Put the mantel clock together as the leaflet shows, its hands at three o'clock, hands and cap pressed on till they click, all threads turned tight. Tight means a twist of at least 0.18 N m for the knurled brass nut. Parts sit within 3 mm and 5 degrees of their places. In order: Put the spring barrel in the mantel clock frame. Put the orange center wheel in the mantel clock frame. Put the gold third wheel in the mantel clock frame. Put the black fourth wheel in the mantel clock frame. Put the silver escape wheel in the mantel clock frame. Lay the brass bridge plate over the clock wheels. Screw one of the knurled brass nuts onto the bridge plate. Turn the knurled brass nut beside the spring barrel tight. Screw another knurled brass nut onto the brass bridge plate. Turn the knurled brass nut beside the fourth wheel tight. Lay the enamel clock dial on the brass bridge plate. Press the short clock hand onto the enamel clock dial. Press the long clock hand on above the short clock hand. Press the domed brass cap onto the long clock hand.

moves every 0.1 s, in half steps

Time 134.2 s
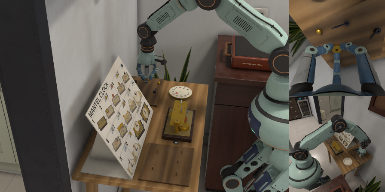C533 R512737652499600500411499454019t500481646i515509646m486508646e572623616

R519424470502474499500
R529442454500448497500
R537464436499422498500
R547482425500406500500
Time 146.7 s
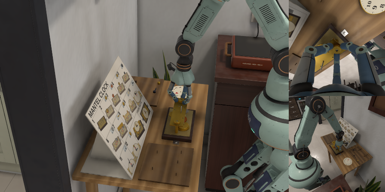C533 R548731596500600500600500506025t500479646i518510646m482510647e593594587

Ri502502500m498501500
R500500500500492500500t500499500m498501500
R500500500500450500500t500499500i502501500
R500500500500406500500t500499500m499501500
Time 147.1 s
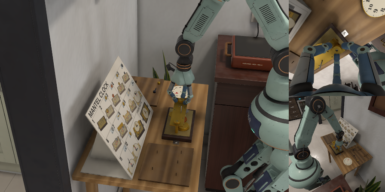C533 R548730596500600500598500522030t500477646i520511646m480511647e593594587

R500500500500388500500
R500500500501382502500
R500500500501382502500
R500500500502382499500
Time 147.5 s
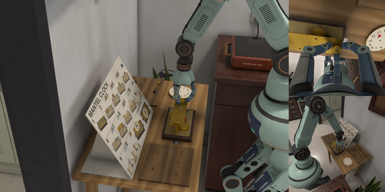C533 R548730596500600500545500589031t500477646i521512646m479512647e593594587

R500500500502384499500
R500502500500382500500
R500500500500382500500
R500500500500384500500
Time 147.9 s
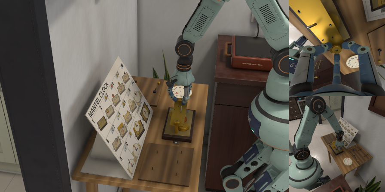C533 R548731596500600500460500592031t500477646i521512646m479512647e593594587

R500500500500382500500
R500500500501384502500
R500500500501384502500
R500500500502382499500
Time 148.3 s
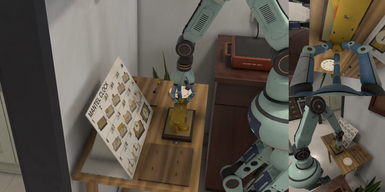C533 R548731596499600500404499528031t500477646i521512646m479512647e593594587

R500500500502380499500
R500500500500384500500
R500500500500382500500
R500500500503384500500
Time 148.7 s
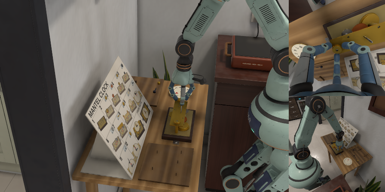C533 R548731596500600500419500442032t500477646i521512646m479512647e593594587

R500500500503384500500
R500500500500382500500
R500500500500382500500
R500500500501382502500
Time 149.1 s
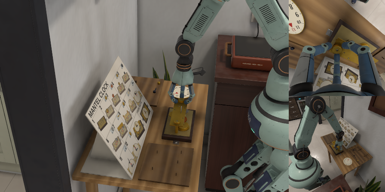C533 R548731596500600500493500400032t500477646i521512646m479512647e593594587

R500500500503380500500
R500500500502384499500t500504500i496498500m505497500
R500500500500384500500
R500500500500390500500t500504500
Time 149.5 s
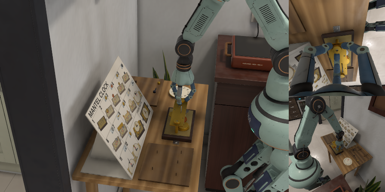C533 R548731596500600500573500432026t500479646i518510646m482510647e593594587

R500500500501430502500t500504500i496498500m505497499
R500500500500484500500t500504500i496498500m501500499
R500500500500546500500t500501500i499500500m502499499
R500500500500594500500t500505497i494496496m508496496
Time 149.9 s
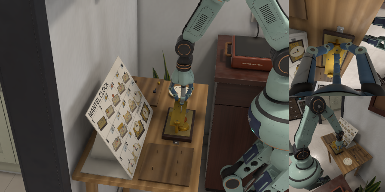C533 R548731596500600500583500444022t500482647i517509647m483510647e593594587

R500500500500614500500t500509495i488494493m514492493
R500500500500616500500t500512494i484492491m518489490
R500500500497620500500
R500498500497620500500m516490491
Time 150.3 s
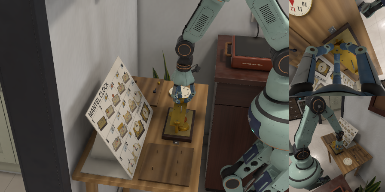C533 R548731596500600500510500401019t500483646i516508646m485509646e593594587

R500498500500618500500i484493492m515490491
R500498500500618500500
R500498500498618501500
R500498500497618500500
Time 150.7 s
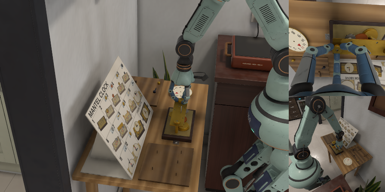C533 R548731596500600500429500430019t500483646i516508646m485509646e593594587

R500498500499618498500
R500498500499618498500
R500498500498618501500
R500498500498620501500
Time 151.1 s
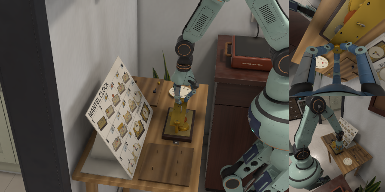C533 R548731596500600500401500511019t500482646i516508646m485508646e593594587

R500498500500618500500
R498498501499618498500
R498498501498618501500
R500498500498616501500
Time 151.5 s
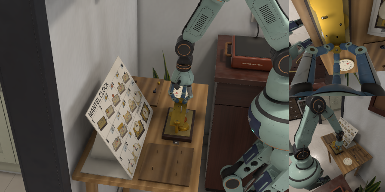C533 R548731596500600500446500584019t500482646i515508646m485508646e593594587

R500498500500618500500
R498498501499620498500
R500498500498618501500
R500498500500618500500
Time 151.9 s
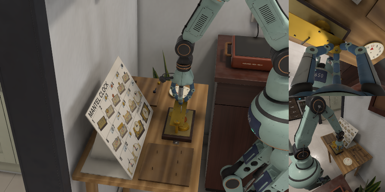C533 R548731596500600500532500595019t500482646i515508646m484508646e593594587

R500498500500618500500
R498498501500616500500t500509496i489495495m512493494
R500498500500618500500t500503498i496498498m504498498
R500498500500612500500t500499500i501500500m499500500
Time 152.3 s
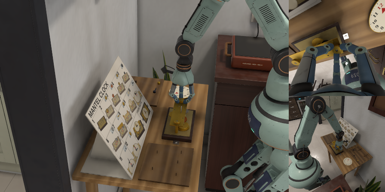C533 R548731596500600500593500536020t500482646i515509646m484508647e593594587

R500498500500570500500t500497500i503501500m498501500
R500498500500526500500t500496500i503502500m497501500
hold
hold
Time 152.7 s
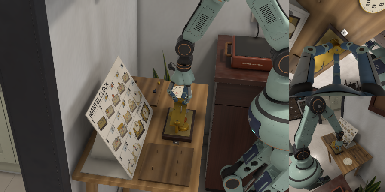C533 R548730596500600500600500504027t500478646i519510646m481510647e593594587

R500502500500450500500i501501500m498501500
R500500500500400500500t500499500i501501500m499502499
R500500500500382500500m499502500
R500500500500380500500i501501500
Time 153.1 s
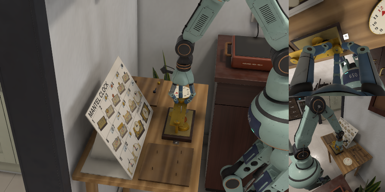C533 R548731596500600500581500559030t500477646i520511646m480511646e593594587

R500500500501382502500
R500500500501384502500
R500500500500380500500
R500500500502382499500
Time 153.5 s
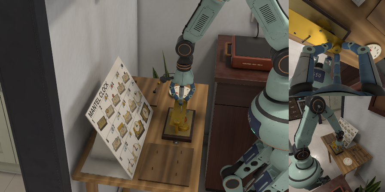C533 R548731595500600500505500600031t500477646i520512646m479512647e593594587

R500500500502380499500
R500500500500382500500
R500500500500382500500
R500500500501384502500
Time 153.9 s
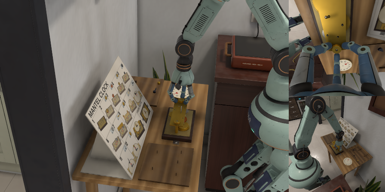C533 R548731596500600500425500566031t500477646i520512646m479512647e593594587

R500500500500382500500
R500500500502380499500
R500500500503382500500
R500500500500382500500
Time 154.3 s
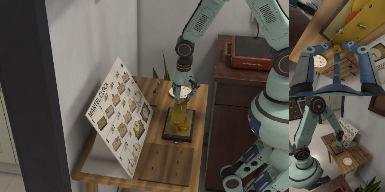C533 R548731596500600500402500482031t500477646i520512646m479512647e593594587

R500500500500382500500
R498500501500382500500
R500500500503382500500
R500500500503382500500
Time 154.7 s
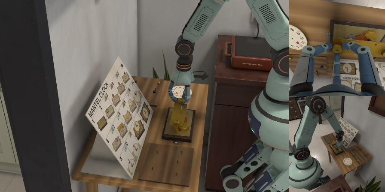C533 R548731596500600500452500412031t500477646i520512646m479512647e593594587

R500500500500382500500
R500500500500384500500
R500500500501382502500
R500500500503380500500t500504501i497498501m505497500
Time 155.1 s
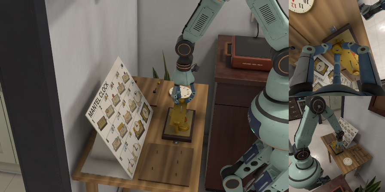C533 R548731596500600500539500408031t500477646i520512646m479512647e593594587

R500500500502384499500
R500500500500392500500t500504500i496498500m505497500
R500500500500430500500t500506500i495497500m505497500
R500500500500482500500i495497500m501500500
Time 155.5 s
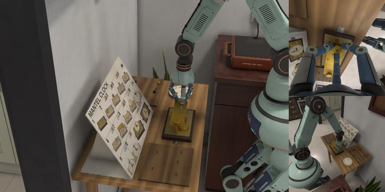C533 R548731596500600500590500457023t500481647i517510647m483509648e593594587

R500500500500544500500t500501500i498499499m503499499
R501500502500594500500t500505497i492495495m509496495
R502502499500614500500t500510494i486493491m516491491
R500500500498618501500t500513493i483492490m518488489
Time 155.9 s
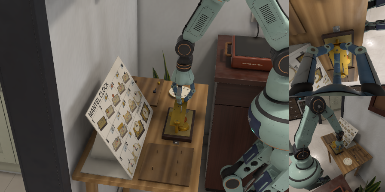C533 R548731596500600500554500416020t500483647i516508646m485510647e593594587

R500500500498620501500i483493491m516488490
R500498500499620498500
R500498500499620498500
R500498500500618500500i483494492
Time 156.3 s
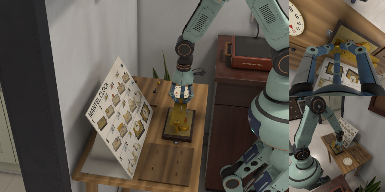C533 R548731596500600500468500405019t500483646i516508646m485509646e593594587

R500498500500620500500
R498498501498618501500
R498498501498618501500m515487491
R498498501497616500500
